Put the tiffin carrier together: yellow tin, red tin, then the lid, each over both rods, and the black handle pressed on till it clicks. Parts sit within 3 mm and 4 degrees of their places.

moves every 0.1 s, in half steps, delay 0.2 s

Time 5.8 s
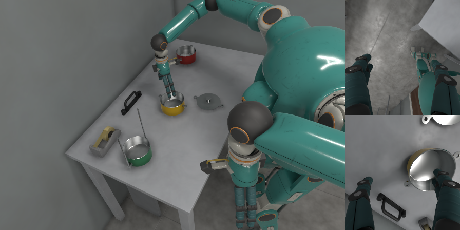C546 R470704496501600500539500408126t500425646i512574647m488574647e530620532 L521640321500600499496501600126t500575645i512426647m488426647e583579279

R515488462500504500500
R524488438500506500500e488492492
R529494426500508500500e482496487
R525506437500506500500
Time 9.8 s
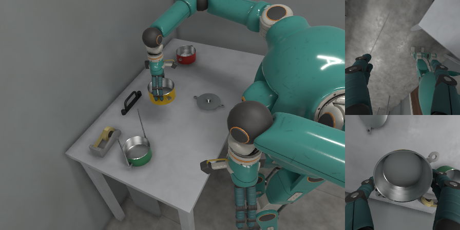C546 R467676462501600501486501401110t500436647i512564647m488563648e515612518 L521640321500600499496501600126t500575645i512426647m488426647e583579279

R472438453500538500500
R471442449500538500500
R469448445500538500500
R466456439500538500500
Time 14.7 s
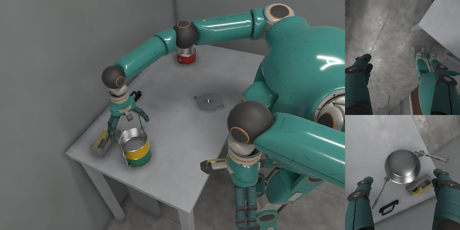C546 R439677411499600500414499449126t500426646i512574647m488574647e497617459 L522640321500600499496501600126t500575645i512426647m488426647e583580279

R516486547
R525506574
R530516595
R533520600501502499500e519500612
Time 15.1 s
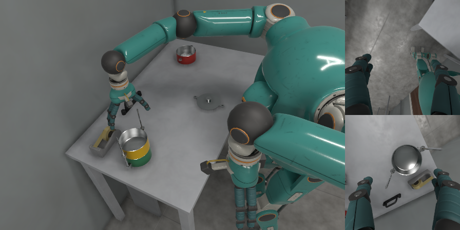C546 R442670418499600500414499449126t500425646i512574647m488574647e497611466 L521640321500600499496501600126t500575645i512426647m488426647e583580279

R535520602e526498605
R535522602e533502600
R536522603499502499500e539504597
R536524603e544504591
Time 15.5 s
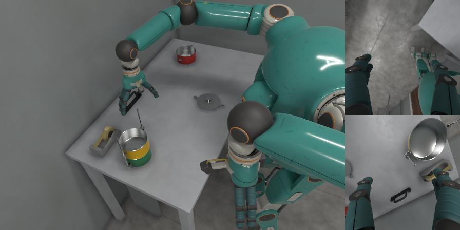C546 R449674439499600501413500450126t500425646i512574647m488574647e500611490 L521640321500600499496501600126t500575645i512426647m488426647e583580279

R535524602e548502584
R535522602
R535522602501502499500
R535522602
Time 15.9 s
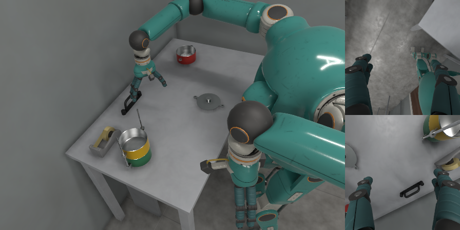C546 R457679464499600500413499451126t500425646i512574647m488574647e512612515 L521640321500600499496501600126t500575645i512426647m488426647e583580279

R535522602
R535522602500502500500
R535522602
R536522603e563486544
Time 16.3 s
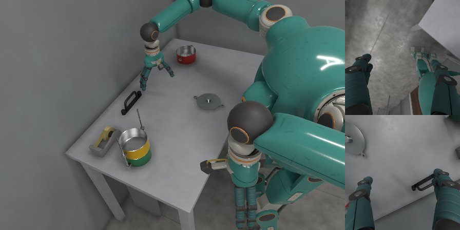C546 R464683483500600500412500452126t500425646i512574647m488574647e522612525 L521640321500600499496501600126t500575645i512426647m488426647e583580279

R536522600501502499500
R535520602
R536524603
R536520603500502500500
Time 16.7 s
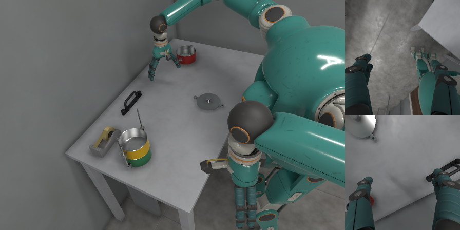C546 R473689508500600501412500453126t500425646i512574647m488574647e538610537 L522640321500600499496501600126t500575645i512426647m488426647e583579279

R536518600
R537518602500502500500
R537518602500502500500
R539516600
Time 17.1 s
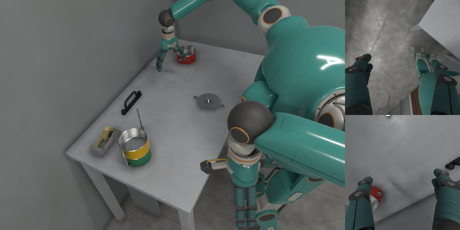C546 R479692528500600500411500454126t500425646i512574647m488574647e547608541 L521640321500600499496501600126t500575645i512426647m488426647e583579279

R540514601500502500500
R540512601
R536518600
R533526600
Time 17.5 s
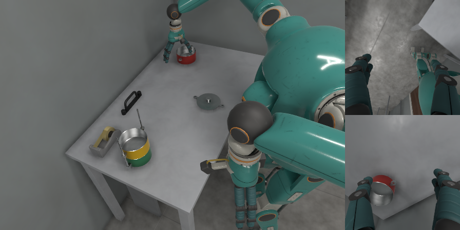C546 R488696550500600500411500455126t500425646i512574647m488574647e555606544 L521640321500600499496501600126t500575645i512426647m488426647e583579279

R527532595500502500500e492516500
R522532585
R516526566
R511518545
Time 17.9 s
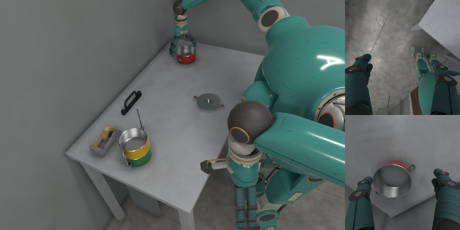C546 R495701571500600500410500456126t500425646i512574647m488574647e557608544 L522640321500600499496501600126t500575645i512426647m488426647e583579279

R505508524
hold
hold
hold
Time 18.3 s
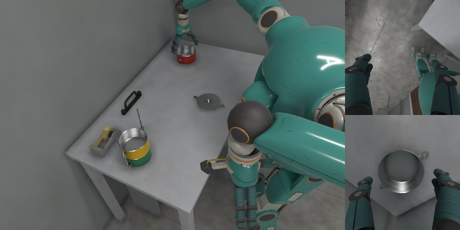C546 R497704579500600500410500456126t500425646i512574647m488574647e554613544 L522640321500600499496501600126t500575645i512426647m488426647e583580279

R503518500501500499500
R504536501
R504540501
R501530499
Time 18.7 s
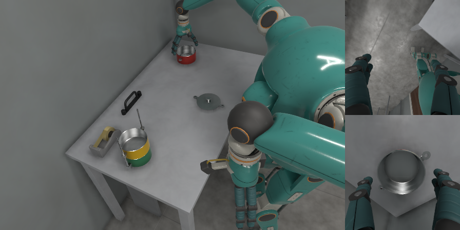C546 R498708580501600501410501456126t500425646i512574647m488574647e553615544 L522640321500600499496501600126t500575645i512426647m488426647e583580279

R500516500
R500504500
hold
hold
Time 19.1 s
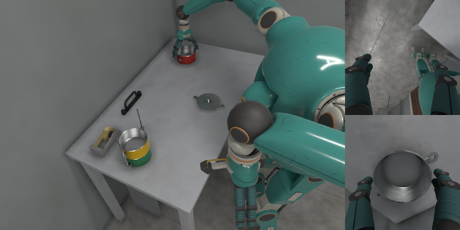C546 R498712580501600501410501456126t500425646i512574647m488574647e552617544 L521640321500600499496501600126t500575645i512426647m488426647e583580279

Rt500504500i500496500m500496500
Rt500512500i500488500m500488500
hold
Ri500497500m500497500
Rt500501502i500501501
Rt500508503i500494502m500494502
Rt500515504i500488503m500488503
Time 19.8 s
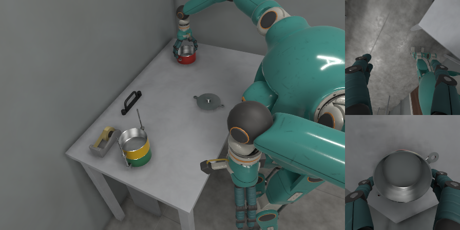C546 R498712580501600501410501456113t500434645i512565647m488564647e552617544 L521640321500600499496501600126t500575645i512426647m488426647e583580279

hold
R499498499t500516502i500487502m500487502
R498488493
R494472483t500515501
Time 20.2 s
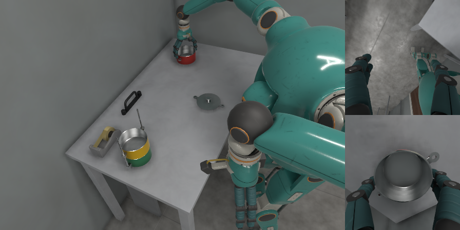C546 R498712580501600501410501456111t500436647i512564648m488564648e553617544 L521640321500600499496501600126t500575645i512426647m488426647e583580279

R484458455
R475452429
R469450412500498500500
R466452407
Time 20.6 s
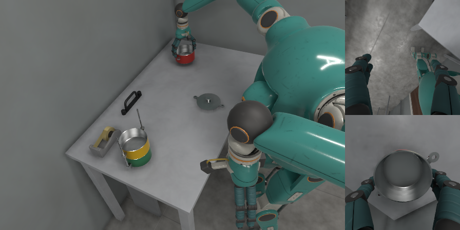C546 R495706573501600501410501456110t500436647i512564648m488563648e554613544 L522640321500600499496501600126t500575645i512426647m488426647e583580279

R464452403500498500500
R467452402
R464452403500498500500
R464456403e476490491
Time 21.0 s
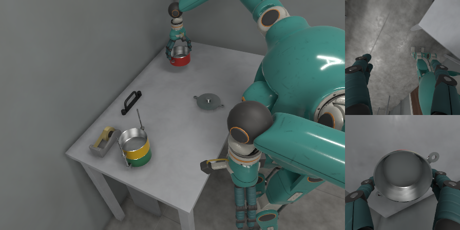C546 R488695552501600501411501455110t500436647i512564648m488563648e556607544 L521640321500600499496501600126t500575645i512426647m488426647e583580279

R466456401
R466456401
R464456403500498500500
R464458403
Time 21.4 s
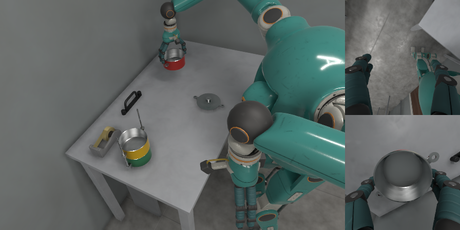C546 R479685528500600501411501454110t500436647i512564648m488563648e550605542 L521640321500600499496501600126t500575645i512426647m488426647e583580279

R464458403499498499500
R464458400499498499500
R464458400500498500500e437498465
R464460400500498500500e439494460
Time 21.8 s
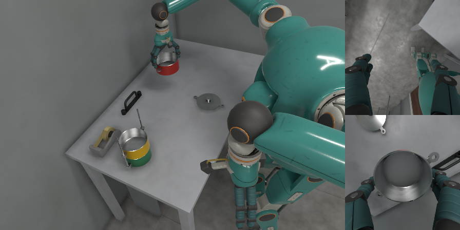C546 R472677510501600501412501453110t500436647i512564648m488563648e542606538 L521640321500600499496501600126t500575645i512426647m488426647e583580279

R464460400e436494455
R464460403
R463462401500498500500
R463460398
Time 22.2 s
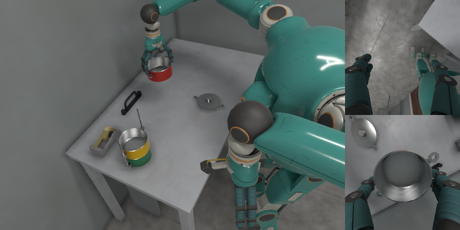C546 R465668488501600501412502452110t500436647i512564648m488563648e528605530 L521640321500600499496501600126t500575645i512426647m488426647e583580279

R464464400
R464464400499498501500
R463466398e448486417
R463470398500498500500e452484410
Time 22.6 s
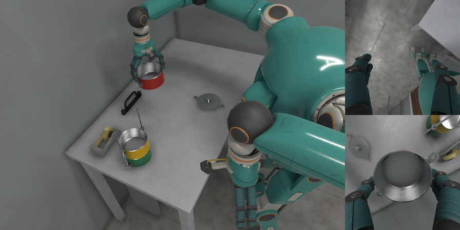C546 R457660466501600501413502451110t500436647i512564648m488563648e515605516 L521640321500600499496501600126t500575645i512426647m488426647e583580278

R464472397e456488403
R465480395e460494399
R464482394499498501500e467494394
R464494394e472500385
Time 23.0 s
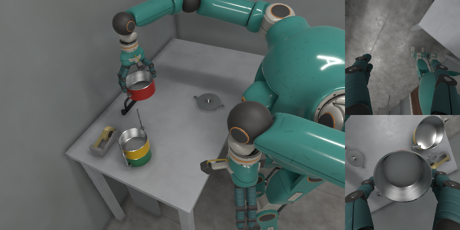C546 R449654444501600501413502450110t500436647i512564648m488563648e504602497 L522640321501600499496501600126t500575645i512426647m488426647e583580279

R466506401e482506386
R472512412e489510393
R479514434e496510415
R488512457
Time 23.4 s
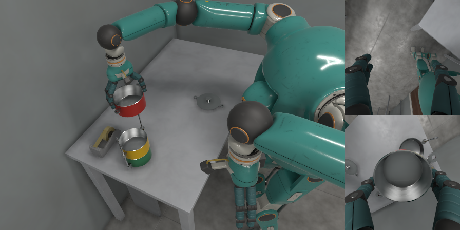C546 R442653422501600501414502450110t500436647i512564648m488563648e498602472 L521640321500600499496501600126t500575645i512426647m488426647e583579279

R493506480
hold
hold
hold
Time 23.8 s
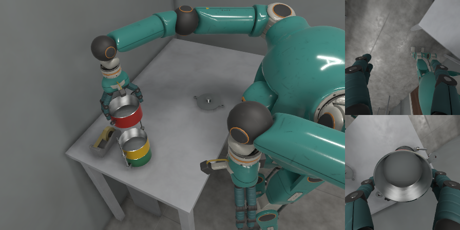C546 R439656414501600501414501450110t500436647i512564648m488563648e498604459 L521640321500600499496501600126t500575645i512426647m488426647e583580279

R499516489
R499534477499500501500
R499552480
R500558492499500501500
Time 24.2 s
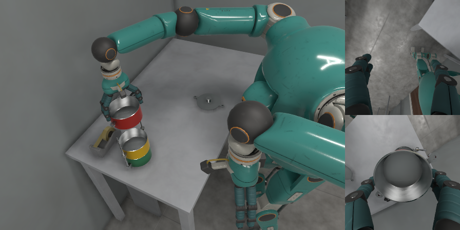C546 R439658412500600501414501450110t500436647i512564648m488563648e498605458 L522640321500600499496501600126t500575645i512426647m488426647e583580279

R501550496
R500536500
R500536500
R501548499
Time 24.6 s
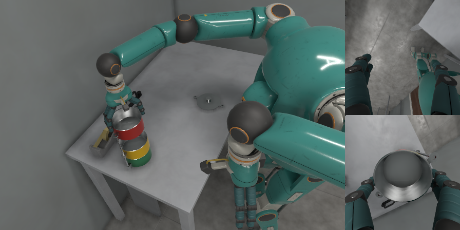C546 R439669410499600500414500450110t500436647i512564648m488563648e497611458 L521640321500600499496501600126t500575645i512426647m488426647e583580279

R501558499
R499560501
R499546501
R500526500e500508497
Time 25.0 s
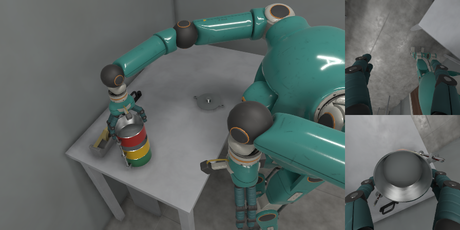C546 R439680410500600500414500449110t500436647i512564648m488563648e497617458 L521640321500600499496501600126t500575645i512426647m488426647e583580279

R501510499e499498499
R500502500
hold
hold
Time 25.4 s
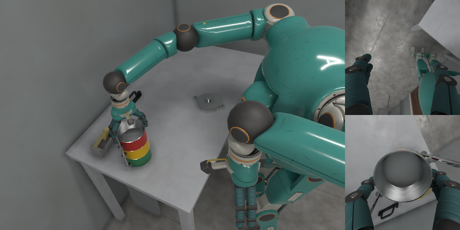C546 R439685410499600500414500449110t500436647i512564648m488563648e497619458 L522640321500600499496501600126t500575645i512426647m488426647e583580279

R500502500t500512502i500491501m500491501
Rt500504501i500497501m500497501
R500504500t500499500i500501500m500501500
Rt500498500i500502500m500502500
R500500500t500497500i500503500m500503500
R500494500t500496501i500504501m500504501
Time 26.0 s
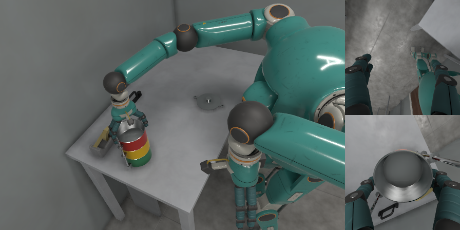C546 R439685410499600500414500449114t500435646i512566647m488565647e497620458 L522640321500600499496501600126t500575645i512426647m488426647e583580279

R500478500t500493500i500505500m500505500
R500462500t500494499
R500436500i500502499m500502499
R501418501m500502499
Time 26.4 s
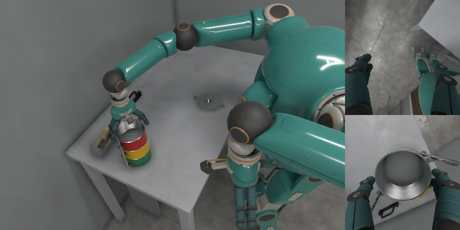C546 R439683410499600500414500449126t500428647i512571648m488571648e497619458 L521640321500600499496501600126t500575645i512426647m488426647e583580279

R512418511
R527432524
R547446546i500501500e504460588
R568462562
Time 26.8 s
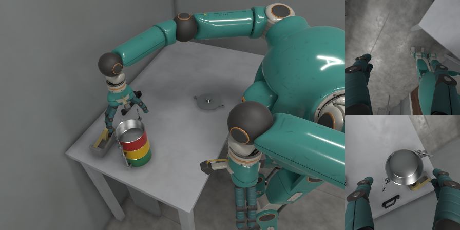C546 R441667412499600500414499449126t500426646i512572647m488572647e497611460 L522640321500600499496501600126t500575645i512426647m488426647e583580279

R578482571501498499500
R581502571
R580518570500498497500
R578528569499498499500e536504597
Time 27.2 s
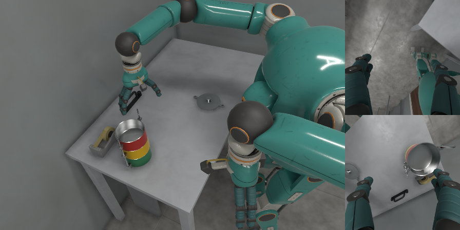C546 R455660425499600500414499449126t500426645i512573647m488572647e499605482 L522640321500600499496501600126t500575645i512426647m488426647e583580279

R575540569e540506590
R575546569500498497500
R574550564
R569552560501498499500
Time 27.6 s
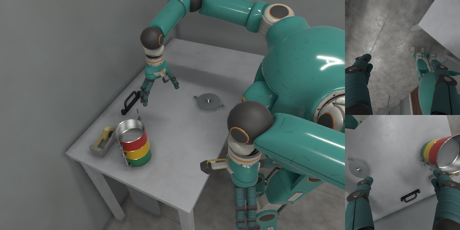C546 R474668442499600500415499447126t500426645i512573647m488572647e509606508 L521640321500600499496501600126t500575645i512426647m488426647e583580278

R569558560
R567560561
R565560559500498500500
R565562559
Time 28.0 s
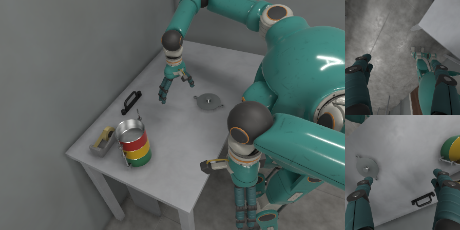C546 R487678453500600500415500447126t500426645i512573647m488572647e516609519 L521640321500600499496501600126t500575645i512426647m488426647e583580278

R564564558500498497500
R564566558500498497500
R564564558e557504538
R564562558500498500500e558502534
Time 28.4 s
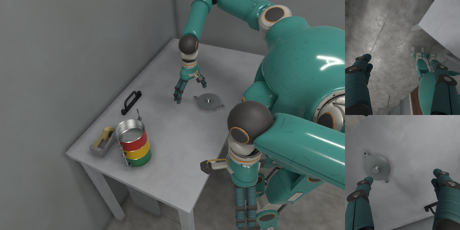C546 R501692466500600500416500445126t500426645i512573647m488572647e528612531 L521640321500600499496501600126t500575645i512426647m488426647e583580278

R561560555e555502529
R556554551
R544540540
R530526527
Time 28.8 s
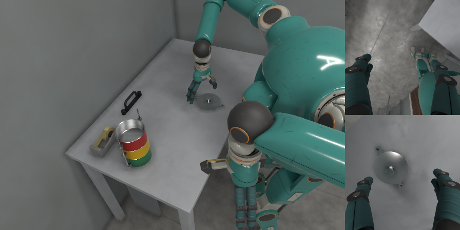C546 R515705478500600500417500444126t500426645i512573647m488572647e541613539 L522640321500600499496501600126t500575645i512426647m488426647e583580279

R513512515
hold
hold
hold
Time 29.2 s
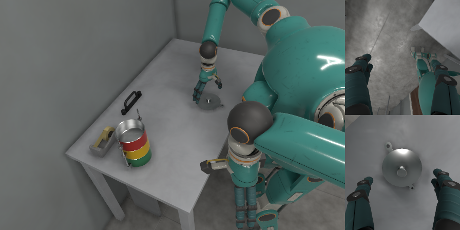C546 R520710484500600500417500444126t500426645i512573647m488572647e548613542 L521640321500600499496501600126t500575645i512426647m488426647e583580279

R501510499t500509500i500492500m500492500
R501522499t500512500i500489500m500488500
R501530499t500511500i500489500m500489500
R499532499t500508499i500490499m500490499
R500526500t500506500i500490500m500489500
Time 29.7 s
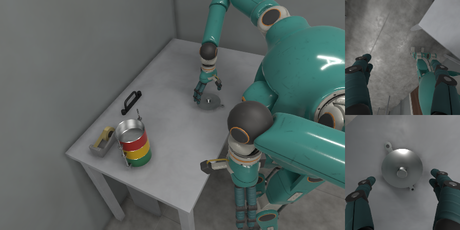C546 R520712484500600500417500444115t500434646i512566647m488565647e547614542 L522640321500600499496501600126t500575645i512426647m488426647e583580279

R500518500t500506500i500489500m500489500
R500510500t500506500i500489500m500488500
Rt500507500i500489500m500489500
Rt500508500i500489500m500488500
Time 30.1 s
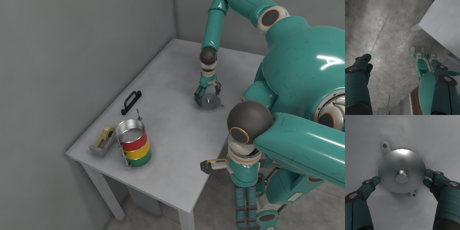C546 R520718483500600500417500444090t500444646i512551647m488550647e545619541 L521640321500600499496501600126t500575645i512426647m488426647e583580279

Rt500508500i500489500m500488500
Rt500508500i500488500m500489500
Rt500509500i500494500m500495500
Rt500509500i500495500m500496500
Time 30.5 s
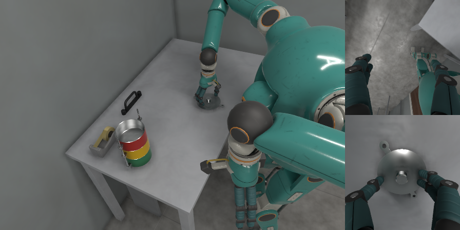C546 R520718483500600500417500444070t500452646i512540647m488538647e545619541 L521640321500600499496501600126t500575645i512426647m488426647e583580279

Rt500511500i500496500
Rt500502499i500496499m500497499
Rt500507499i500492499m500492499
Rt500501500i500499500m500499500
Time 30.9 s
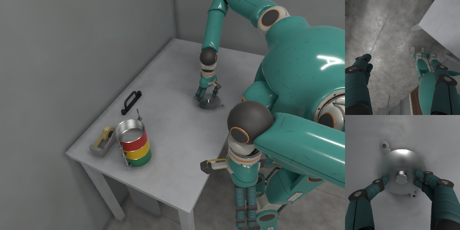C546 R520718483500600500417500444052t500463646i512532647m488531647e545619541 L521640321500600499496501600126t500575645i512426647m488426647e583580279

Rt500506500i500497500m500497500
Rt500506500i500494500m500494500
Rt500512500i500488500m500489500
Rt500511500i500488500m500489500
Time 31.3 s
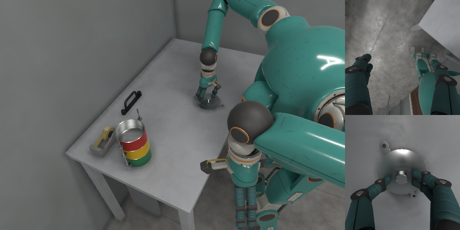C546 R520718483500600500417500444043t500467645i512528646m488527646e545619541 L521640321500600499496501600126t500575645i512426647m488426647e583580279

Rt500511500i500490500m500490500
Rt500510500i500495500m500495500
Rt500501500i500498500m500499500
Rt500506497i500493497m500495498
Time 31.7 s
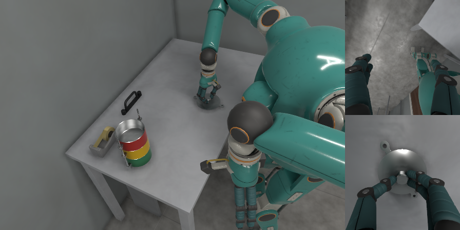C546 R520718483500600500417500444020t500479646i512516647m488516646e545619541 L521640321500600499496501600126t500575645i512426647m488426647e583580279

Rt500512494i500488495m500490496
Rt500516493i500487494m500488495
R500492497t500515494m500490496
R497476494t500515494i500486495m500489496
R484458482500504500500
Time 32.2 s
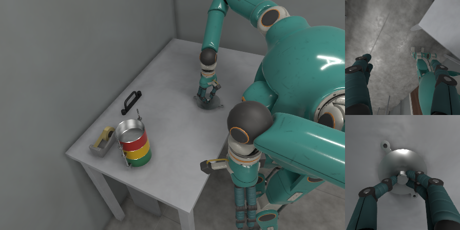C546 R520718483500600500417500444016t500481645i512515646m488514646e545619541 L521640321500600499496501600126t500575645i512426647m488426647e583580279

R466442466501514499500
R451432450501524499500
R445428442500532500500
R443430440500536500500
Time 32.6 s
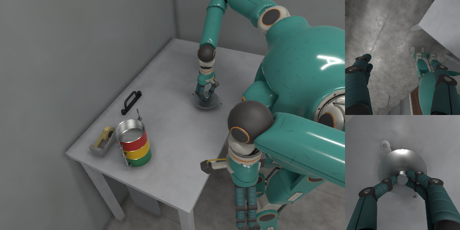C546 R517710479500600500414501448016t500481645i512515646m488513646e542616540 L522640321500600499496501600126t500575645i512426647m488426647e583580279

R442430442500538500500e442484460
R444434443500538500500
R445438445500538500500
R446442446500538500500
